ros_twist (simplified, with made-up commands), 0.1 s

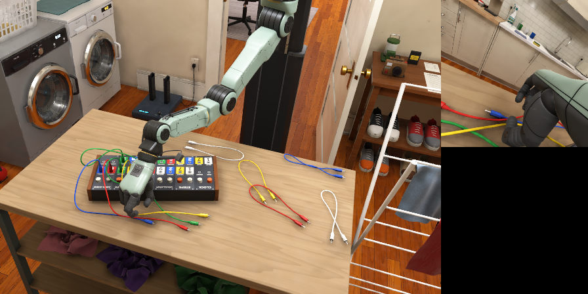R 876 -236 45, 14 6 -99, 97 -21 13, 21, tips 22 29 129, 23 84 131, 7 53 89, -14 48 79. Base. Camera 1662 220 993, -77 -20 -60, -30 95 6

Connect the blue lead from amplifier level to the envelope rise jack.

twist: {linear: {x: -0.003, y: 0.003, z: -0.049}, angular: {x: 0.03, y: 0.05, z: 0.00}}
gripper: {position: 0.015}
thumb: {thumb_x: 0.000, thumb_y: 0.000, thumb_z: 0.000}
index: {index_x: 0.005, index_y: -0.022, index_z: 0.007}
middle: {middle_x: 0.000, middle_y: 0.000, middle_z: 0.000}
ring: {ring_x: 0.000, ring_y: 0.000, ring_z: 0.000}
cmd_vel: {linear: {x: 0.000, y: 0.000}, angular: {z: 0.00}}
